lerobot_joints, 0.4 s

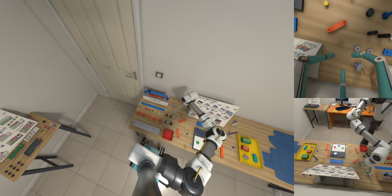R joints 71 26 -86 79 75 -82 -28, 653 -124 910, -1 1 -100, 16 99 1, 57, tips 0 -35 199, 31 17 200, -30 17 199. Torso joints 486. Base. Camera 37 23 1994, 44 24 -87, 47 -88 -1
{"j1.pos": 71.4, "j2.pos": 26.2, "j3.pos": -86.5, "j4.pos": 78.6, "j5.pos": 74.7, "j6.pos": -82.0, "j7.pos": -27.9, "grip.pos": 33, "thumb_x.pos": 0.0, "thumb_y.pos": -34.8, "thumb_z.pos": 199.2, "index_x.pos": 30.7, "index_y.pos": 17.3, "index_z.pos": 199.5, "middle_x.pos": -30.3, "middle_y.pos": 17.5, "middle_z.pos": 199.4, "t1.pos": 485.7, "forward.pos": 0.0, "left.pos": 0.0, "turn_left.pos": 0.0}

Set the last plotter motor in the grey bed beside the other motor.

{"j1.pos": 72.3, "j2.pos": 11.4, "j3.pos": -88.1, "j4.pos": 62.5, "j5.pos": 74.8, "j6.pos": -80.4, "j7.pos": -32.4, "grip.pos": 33, "thumb_x.pos": 0.0, "thumb_y.pos": -35.0, "thumb_z.pos": 199.2, "index_x.pos": 30.6, "index_y.pos": 17.2, "index_z.pos": 199.6, "middle_x.pos": -30.5, "middle_y.pos": 17.5, "middle_z.pos": 199.4, "t1.pos": 486.6, "forward.pos": 0.0, "left.pos": 0.1, "turn_left.pos": 0.0}
